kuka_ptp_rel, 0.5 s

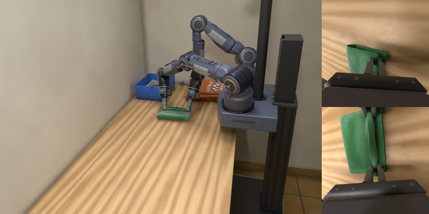R joints -18 58 -22 124 -60 -25 65, 384 -80 32, 19 41 -89, 5 -91 -41, 11. L joints -32 96 -5 32 -26 85 48, 535 -69 31, -13 40 -91, 5 -91 -41, 12. Torso joints 576. Base. Camera -51 1522 809, 33 -85 -41, -94 -34 -5

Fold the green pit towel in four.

R: PTP_REL {A1 0.32, A2 -0.78, A3 -0.69, A4 0.15, A5 -2.43, A6 -0.19, A7 1.67}
R: GRIP(26.2)
L: PTP_REL {A1 -0.38, A2 0.84, A3 0.11, A4 -2.15, A5 0.17, A6 1.56, A7 -0.20}
L: GRIP(26.6)
SET_torso({t1 -1.0})
